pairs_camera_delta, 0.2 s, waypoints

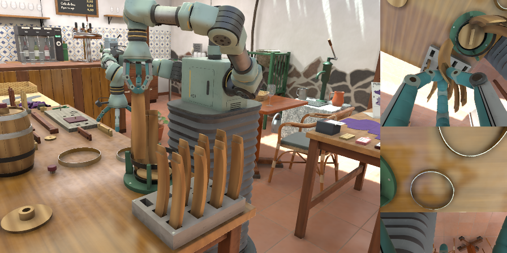R -327 -4 1310, -3 95 30, -18 -30 94, 142, tips 0 -108 127, 96 55 129, -95 55 129. L -167 -119 920, -2 98 19, -12 -19 97, 4, tips 0 14 147, 5 -6 144, -5 -6 144. Base. Camera 545, 3 -95 -30

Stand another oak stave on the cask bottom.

R: position x=+0 y=+0 z=-1 rotation rx=-0.5 ry=-0.1 rz=+0.3 grip=-1 thumb thumb_x=+0 thumb_y=-1 thumb_z=-1 index index_x=+0 index_y=+0 index_z=+0 middle middle_x=-1 middle_y=+0 middle_z=-1 | L: position x=-15 y=-12 z=+37 rotation rx=-1.0 ry=+38.6 rz=+12.0 grip=+9 thumb thumb_x=+0 thumb_y=-24 thumb_z=-13 index index_x=-19 index_y=+14 index_z=-16 middle middle_x=+20 middle_y=+14 middle_z=-16 | base forward=+0 left=+0 turn_left=+0.0
